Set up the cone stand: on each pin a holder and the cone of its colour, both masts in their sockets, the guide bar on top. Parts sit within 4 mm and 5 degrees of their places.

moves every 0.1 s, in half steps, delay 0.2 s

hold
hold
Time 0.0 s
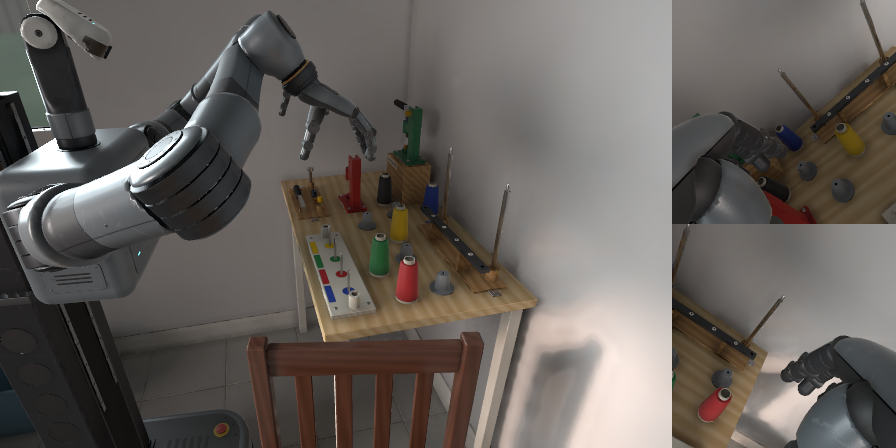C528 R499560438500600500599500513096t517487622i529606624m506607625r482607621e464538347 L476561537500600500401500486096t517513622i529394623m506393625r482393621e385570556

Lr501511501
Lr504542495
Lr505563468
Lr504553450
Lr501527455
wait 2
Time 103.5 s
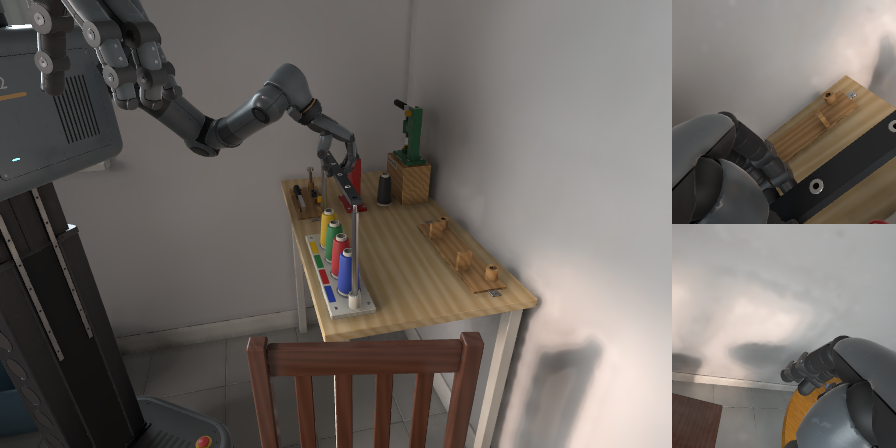C528 R451513340500600500593500464096t517487622i529606623m506607625r482607621e352495307 L500584481500600499402500480018t516473624i525438625m506438624r486438620e410576525

hold
L500498500
hold
L498498500
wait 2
L500500500
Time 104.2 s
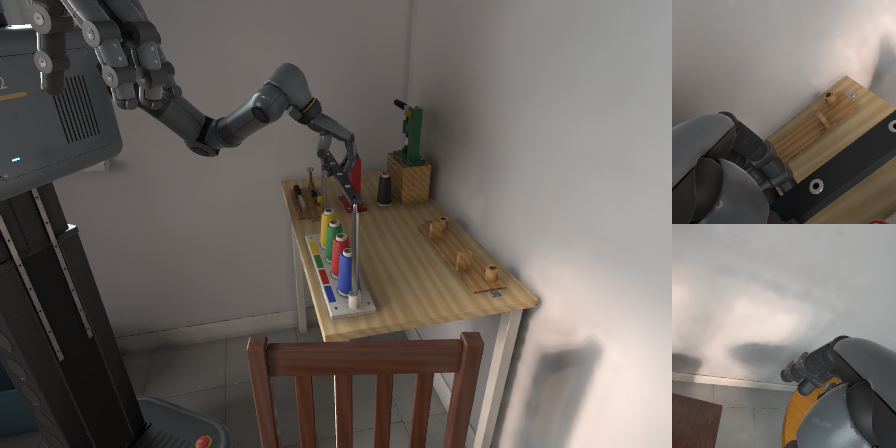C528 R451513340500600500593500464096t517487622i529606623m506607625r482607621e352495307 L499584481500600499402500480018t516473624i525438625m506438624r486438620e410576525

Li499518493m500506498
L500502500498498500500
L500504500
L500506500
L500506500
L500506500
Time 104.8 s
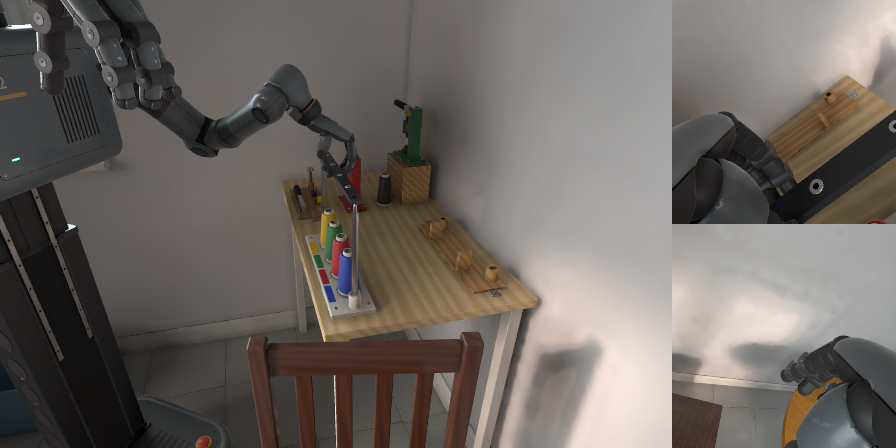C528 R451513340500600500593500464096t517487622i529606623m506607625r482607621e352495307 L499584481500600498402500479018t516473624i525438625m506438624r486438620e409576525

L500506500
L500504500
hold
hold
L500508498
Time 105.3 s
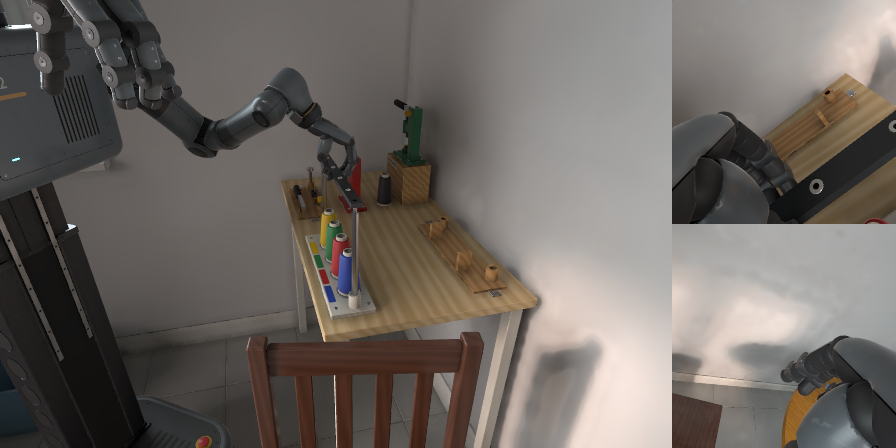C528 R451513340500600500593500464096t517487622i529606623m506607625r482607621e352495307 L499586481500600498402500479018t516473624i525438625m506438624r486438620e408576525

L500516498502502500500
L500516500
L500514500
hold
L498502500
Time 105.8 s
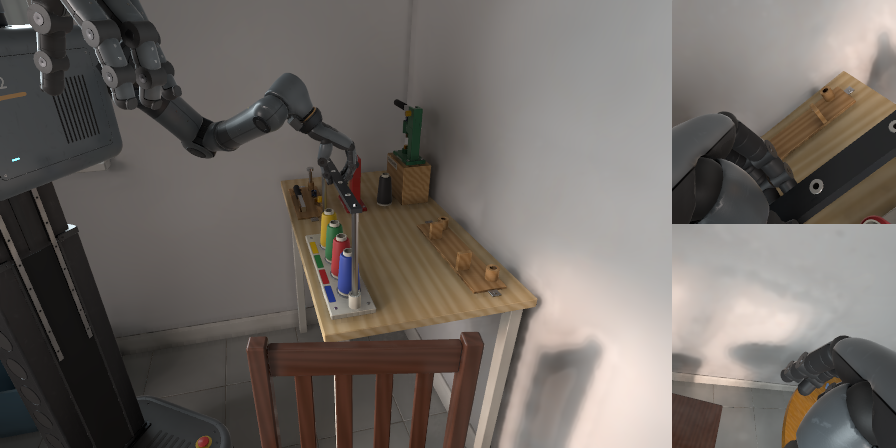C528 R451513340500600500593500464096t517487622i529606623m506607625r482607621e352495307 L500589481500600499402500480018t516473624i525438625m506438624r486438620e408577525

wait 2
Lt503480494i499514495m500504498r500502500
L500498500t501493499i500505499m500501500r500501500
L500496500t500501500i500499500m500499500r500499500
L500492500t500501500i500499500m500499500
L500472500t500501500i500498500m500498500r500498500
L500448500t500502500i500498500m500497500r500497500
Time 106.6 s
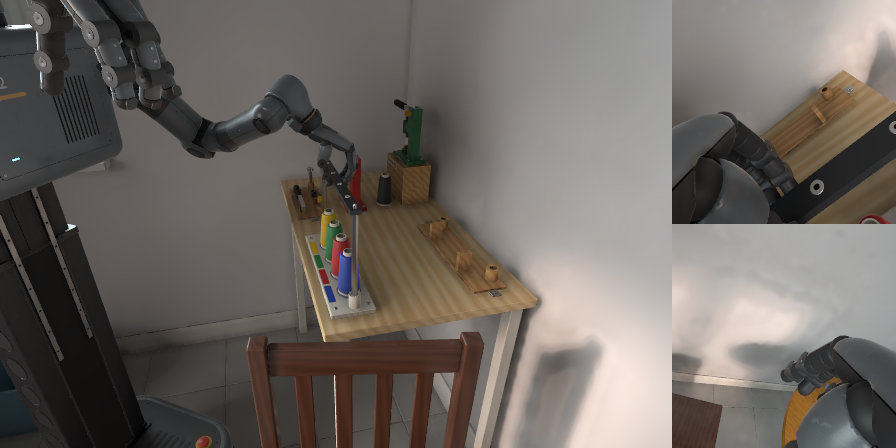C528 R451513340500600500593500464096t517487622i529606623m506607625r482607621e352495307 L499589481500600499402500480021t517475624i525437625m506437625r486437621e407577525

L500426500t500505500i501493500m500494500r499494500
L504412500t500509500i501488500m500489500r499489500
L510406499t500513500i501484500m500485500r499485500
L516412497502500500500t500511500i501486500m500485500r499485500e562466493
L522434497
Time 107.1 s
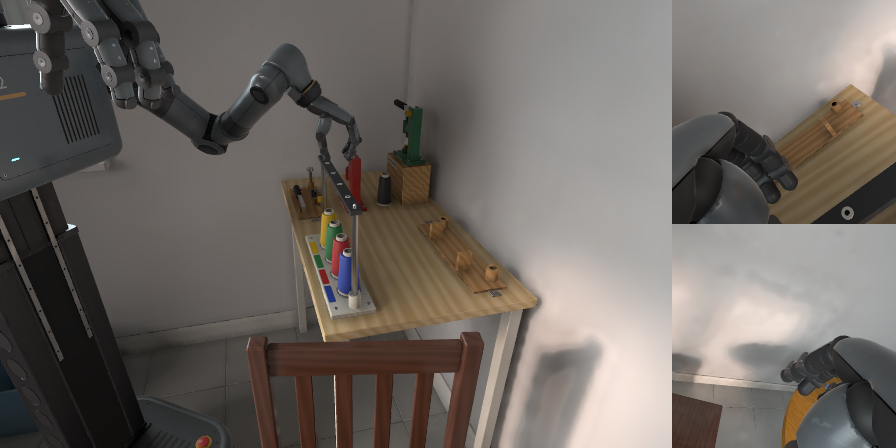C528 R451513340500600500593500464096t517487622i529606623m506607625r482607621e352495307 L500572480500600499402500480037t516481624i526428625m506428625r485429621e415574524

L524456499
L516478499m500499500
hold
hold
hold
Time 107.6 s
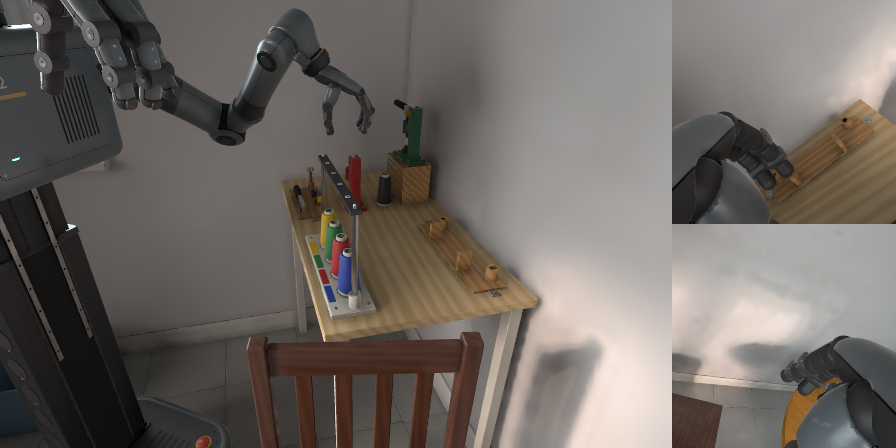C528 R451513340500600500593500464096t517487622i529606623m506607625r482607621e352495307 L505559480500600500402500480058t516490624i527416625m506416625r484416621e427567522

L500500500
hold
L502500500
hold
hold
hold
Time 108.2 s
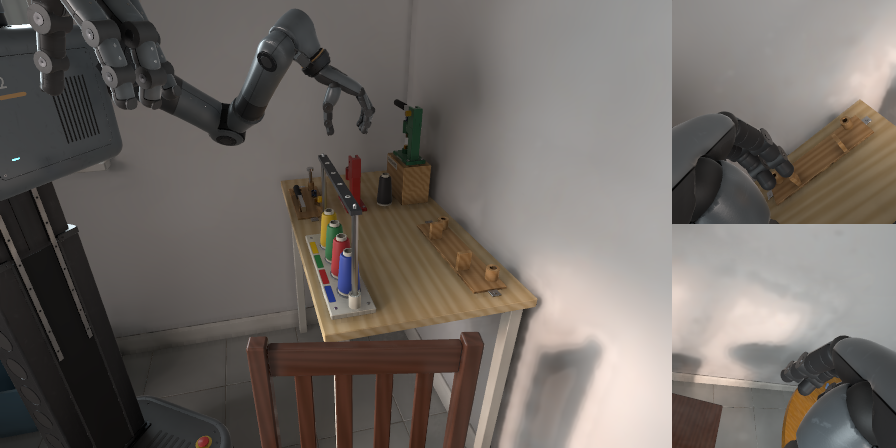C528 R451513340500600500593500464096t517487622i529606623m506607625r482607621e352495307 L505559480500600500402500480058t516491624i527416625m506416625r484416621e427567522

hold
hold
hold
hold
hold
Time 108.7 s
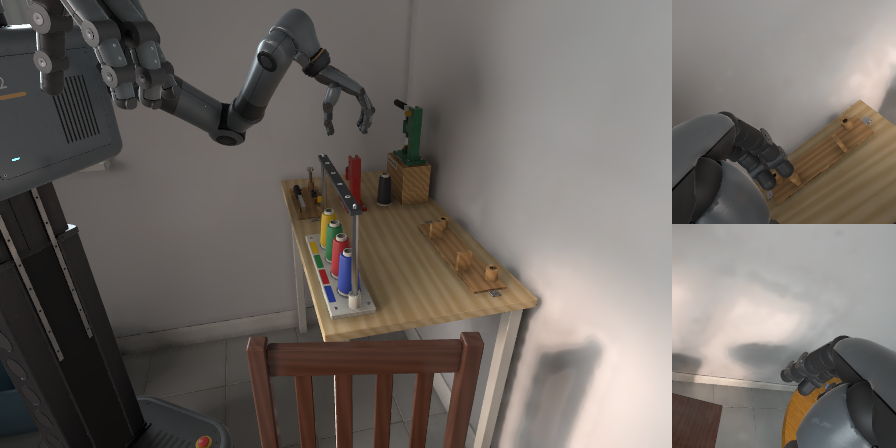C528 R451513340500600500593500464096t517487622i529606623m506607625r482607621e352495307 L505559480500600500402500480058t516491624i527416625m506416625r484416621e427567522

hold
hold
hold
hold
hold
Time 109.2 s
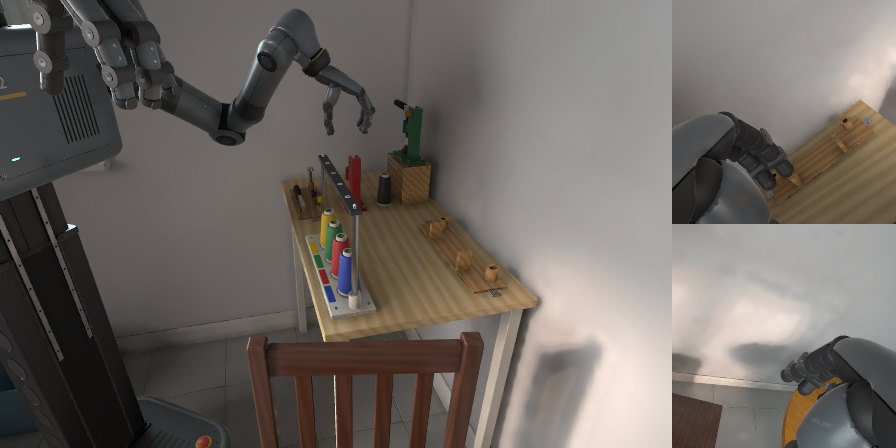C528 R451513340500600500593500464096t517487622i529606623m506607625r482607621e352495307 L505559480500600500402500480058t516491624i527416625m506416625r484416621e427567522

done
